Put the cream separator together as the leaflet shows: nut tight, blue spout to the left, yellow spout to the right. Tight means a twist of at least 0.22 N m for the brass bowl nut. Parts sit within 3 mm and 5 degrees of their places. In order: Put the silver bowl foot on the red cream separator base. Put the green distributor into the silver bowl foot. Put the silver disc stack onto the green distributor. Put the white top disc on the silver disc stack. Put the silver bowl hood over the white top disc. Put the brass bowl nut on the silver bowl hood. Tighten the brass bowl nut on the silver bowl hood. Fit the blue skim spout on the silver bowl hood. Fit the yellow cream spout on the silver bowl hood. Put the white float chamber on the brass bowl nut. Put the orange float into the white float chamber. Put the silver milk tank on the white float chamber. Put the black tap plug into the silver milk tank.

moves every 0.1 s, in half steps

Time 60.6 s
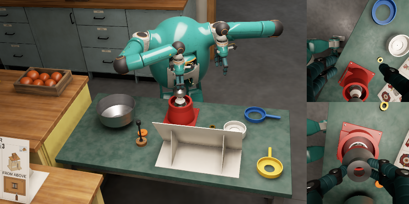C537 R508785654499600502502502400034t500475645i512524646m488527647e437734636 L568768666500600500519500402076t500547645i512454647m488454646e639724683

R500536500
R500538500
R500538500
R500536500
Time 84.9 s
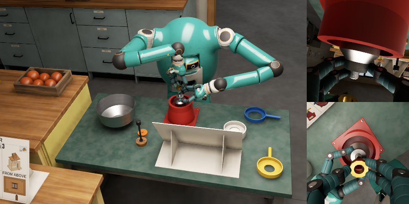C537 R508785653500600500435500576023t500480644i512520646m488520646e434734648 L509802652407534511495518402031t500524644i512471646m488480645e636769655

Lt500482494i500520495m500511497
Lt500486495i500517496m500507498
Lt500488497i500515497m500505499
Lt500490497i500513497m500503499
Lt500492498i500512498m500502500
Lt500493498m500501500
Lt500494498i500511498
Lt500495499i500510498m500501500
Lm500490500
Lm500482502
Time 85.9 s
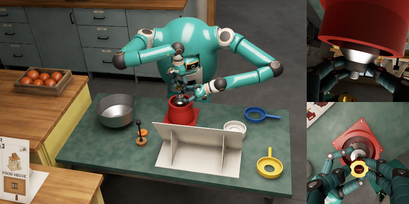C537 R508785653500600500435500576023t500480644i512520646m488520646e434734648 L509802652407535511495518402034t500524645i512471647m488475646e636769655

Lm500479502
Lm500479501
Lm500479499
Lm500481499
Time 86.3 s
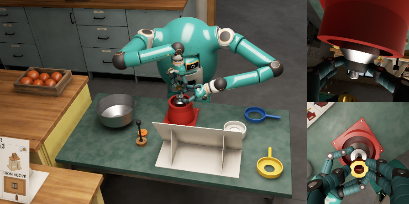C537 R508785653500600500435500576023t500480644i512520646m488520646e434734648 L509802652407534510495518402045t500525645i512471647m488453648e636769655

Lm500485499
Lm500489499
Lm500491499
hold
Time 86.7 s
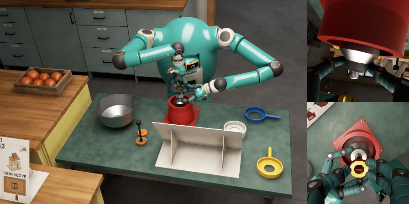C537 R508785653500600500435500576023t500480644i512520646m488520646e434734648 L509802652407534510495518402054t500525645i512471647m488436646e636769655

hold
hold
R501516501501500501500 L500506500
R503532500501500504500 L503510500
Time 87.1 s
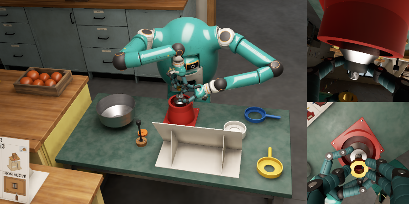C537 R508788653499600501435499576023t500480644i512520646m488520646e435735648 L509802652407534510495518402055t500525645i512471647m488434646e636770655

R503536500501500504500 L503514500
R503528500501500504500 L503516500
R500516500 L503516500m500494500
hold
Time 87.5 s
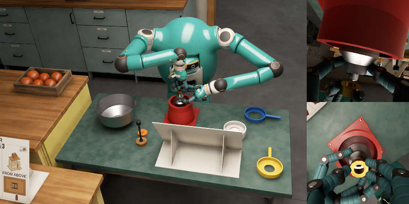C537 R508793654496600502435496576023t500480644i512520646m488520646e437738647 L509803652406533510495518402057t500524645i512470647m488431646e637771656

R500500497 Lm500494500
R501500499 Lm500493499
R500500500 Lm500493498
R499502499499500499500
R496504496
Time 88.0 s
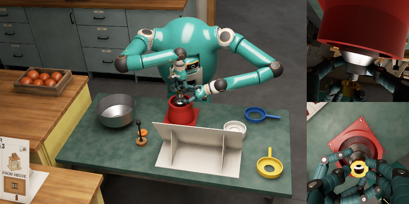C537 R508793653497600501435497576023t500480644i512520646m488520646e436739647 L509803652406533510495518402061t500524645i512470647m488422645e637771656

R496504499499500499500
R497504500
R499510499
R500516497
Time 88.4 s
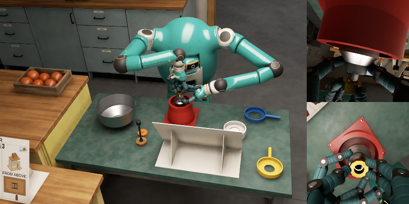C537 R508795653497600500435498576023t500480644i512520646m488520646e435740647 L509803652406533510495518402062t500524645i512470647m488421644e637771656

R501518499
R501516499
R500510500
hold
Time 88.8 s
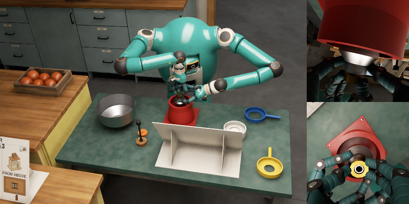C537 R508798653497600500435498576023t500480644i512520646m488520646e435742647 L509803652406533510495518402062t500524645i512470647m488421644e637771656

hold
R499502499500506497500t500523491i500479492m500481493
R499502499500514494500t500520492i500481493m500483494
R499502499499522496500t500519493i500483494m500484495
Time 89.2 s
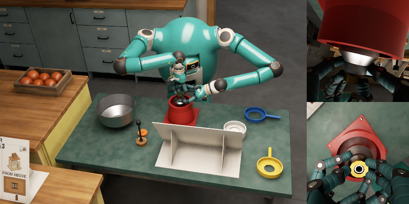C537 R508798653499600501439499579024t500480645i512520646m488520646e434742647 L509803652406533510495518402062t500524645i512470647m488421644e637771656

R499504499499532499500t500518493i500484494m500485495
R499504499500560500500t500517493m500486495
R497504497500588500500t500517494i500485495e497492503
R497504497500600500500t500516494i500486495m500487496
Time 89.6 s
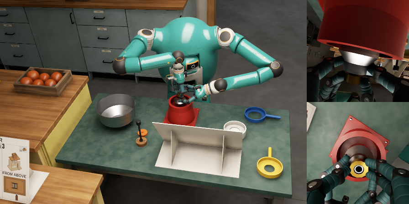C537 R508798653500600500477500597024t500479645i512520646m488520646e433741648 L509803652406533510495517402062t500524645i512470647m488421644e637771656

R497504497499602499500
R496504499499602499500
R497504500500600500500m500488496
R499504499500602500500e500492500
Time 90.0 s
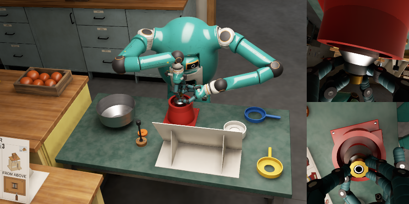C537 R507798653500600500551500586024t500479645i512520646m488520646e433741648 L509803652406533510495518402062t500524645i512470647m488421644e637771656

R497504500500602500500
R497502500500602500500
R497504500500602500500
R497504500500602500500
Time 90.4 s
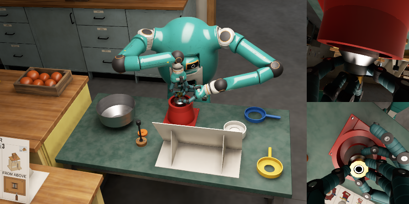C537 R507798653500600500596500527024t500479645i512520646m488520646e433739648 L509803652406533510495518402062t500524645i512470647m488421644e637771656

R499502501500600500500
R500504500500602500500e500490500
R500504500501602499500
R500502500500600500500
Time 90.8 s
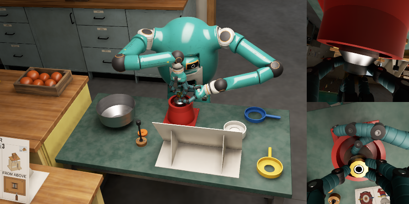C537 R507798654500600500588500453024t500479645i512520646m488520646e433738648 L509803652406533510495517402062t500524645i512470647m488421644e637771656

R500504500500600500500
R500504500500602500500
R500502500500602500500
R501504499500602500500e503490500
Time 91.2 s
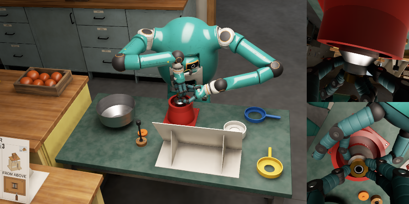C537 R507798654500600500532500405024t500479645i512520646m488520646e433737648 L509803652406533510495517402062t500524645i512470647m488421644e637771656

R501504499499602499500
R501504499499602499500t500515495i500487496
R501504499500602500500
R501502499501602499500
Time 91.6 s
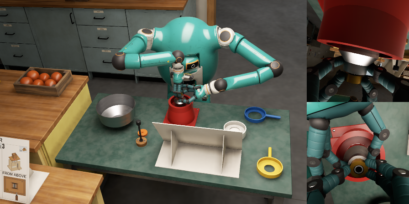C537 R508798654500600500458500409024t500479645i512520646m488520646e434735648 L509803652406534510495517402062t500524645i512470647m488421644e637771656

R501502499501598499500e500490500
R501504499500582500500
R500504497500562500500
R500502497500534500500
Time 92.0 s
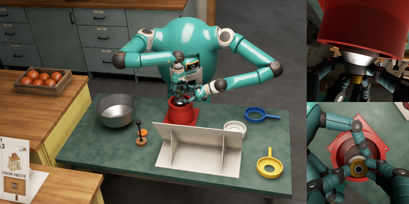C537 R508798654500600500416500446024t500479645i512520646m488520646e434734648 L509803652406533510495518402062t500524645i512470647m488421644e637771656

R499504499500512500500
hold
hold
R501504499500496500500t500512496i500491497m500491498
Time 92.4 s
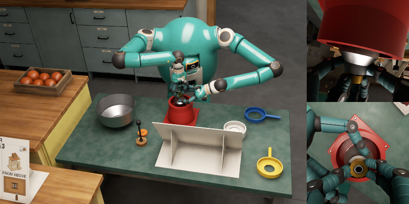C537 R508798654500600500411500454024t500479645i512520646m488520646e434733648 L509803652406533510495518402062t500524645i512470647m488421644e637771656

R501502499500494500500t500504499i500497499m500497499
R501502499500492500500t500499500i500501500m500501500
R501502499500484500500t500498500i500502500m500502500
R500502500501450501500t500497500i500503500m500503500
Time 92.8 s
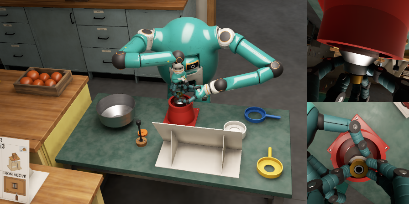C537 R508798654500600500415500448028t500477645i512522646m488522646e434734648 L509803652406533510495518402062t500524645i512470647m488421644e637771656

R500502500501416501500t500496500i500504500m500504500
R499502499500400500500t500495500i500505500m500505500
R497500500500398500500i500503500m500503500e496504501
R497500500500398500500
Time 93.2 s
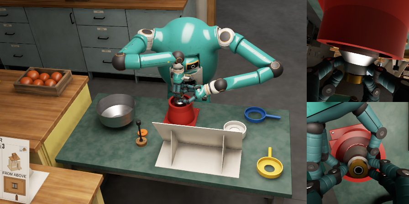C537 R508798654500600500468500405037t500472645i512527646m488527646e433735648 L509803652406533510495518402062t500524645i512470647m488421644e637771656

R500500500500398500500
R499502499501398501500
R499500499501398501500
R499500499500398500500e499502501
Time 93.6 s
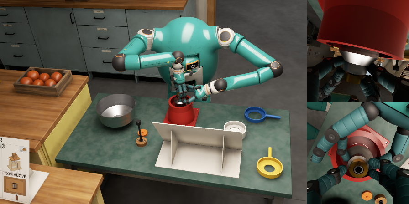C537 R507798654500600500543500410038t500472645i512527646m488527646e433737648 L509803652406533510495518402062t500524645i512470647m488421644e637771656

R499500499500398500500
R499500499500400500500
R500502497500398500500
R499502496500398500500
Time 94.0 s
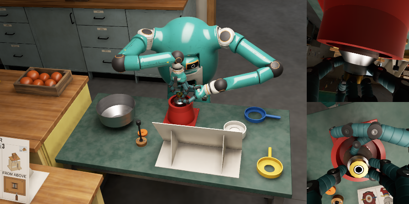C537 R507798654500600500590500456038t500472645i512527646m488527646e433738648 L509803652406533510495518402062t500524645i512470647m488421644e637771656

R500502497501398501500
R500500497501398501500e501498499
R500500497500398500500
R500500497500398500500
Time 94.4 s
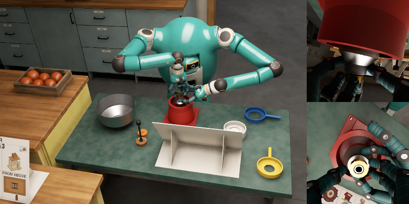C537 R507798653500600500595500532038t500472645i512527646m488527646e433739648 L509803652406533510495518402062t500524645i512470647m488421644e637771656

R501500499500398500500
R501500499500400500500
R501500499500398500500
R501500499500398500500e503500500
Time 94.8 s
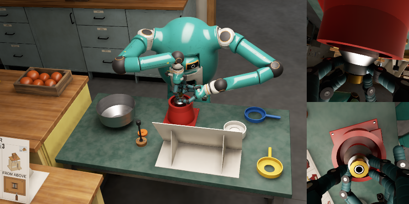C537 R507798653500600500537500593038t500472645i512527646m488527646e433741648 L509803652406533510495518402062t500524645i512470647m488421644e637771656

R501502499500398500500
R500502500499398501500
R500502500499398501500
R503500500500400500500
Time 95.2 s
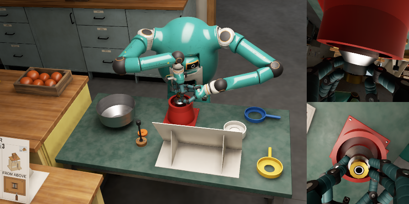C537 R508798653500600499461501592038t500472645i512527646m488527646e433742648 L509803652406533510495518402062t500524645i512470647m488421644e637771656

R503500500501400501500
R501500501501398501500e501498499
R501500501500400500500
R500500500500418500500
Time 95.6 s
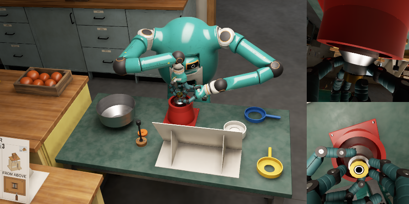C537 R508798653500600500408500540038t500472645i512527646m488527646e434742648 L509803652406533510495518402062t500524645i512470647m488421644e637771656

R500500500500440500500
R500500500500466500500
hold
hold
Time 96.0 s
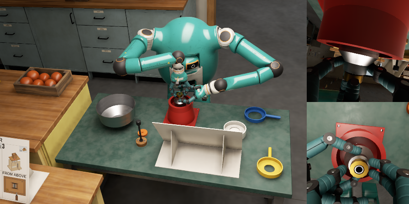C537 R508798654500600500401500512038t500472645i512527646m488527646e434743647 L509803652406533510495518402062t500524645i512470647m488421644e637771656

R500502497500504500500t500504500i500497500m500497500
R500502497500506500500t500505500i500496500m500496500
R499500499500508500500
R500500500500508500500t500505500i500496500m500496500
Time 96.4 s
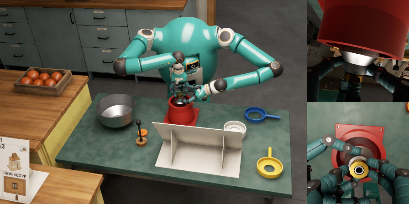C537 R508798653500600500401500516031t500476645i512524646m488524646e434743648 L509803652406533510495518402062t500524645i512470647m488421644e637771656

R500500500500510500500t500505500i500496500m500496500
R501500499500518500500m500496500
R500500497500554500500t500503499i500498500m500498500
R499502499500590500500t500509496i500494498m500493498
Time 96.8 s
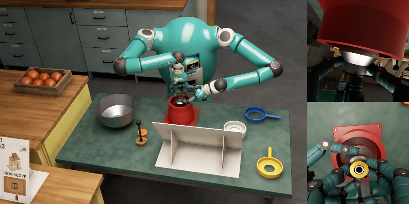C537 R508798653500600500407500537028t500478646i512523647m488523647e434743647 L509803652406533510495517402062t500524645i512470647m488421644e637771656

R497502497500604500500t500515494i500488496m500488496e497492500
R497500497500608500500t500516494i500488496m500487496
R499500499500610500500t500517494i500487496m500487496
R499500499499610499500
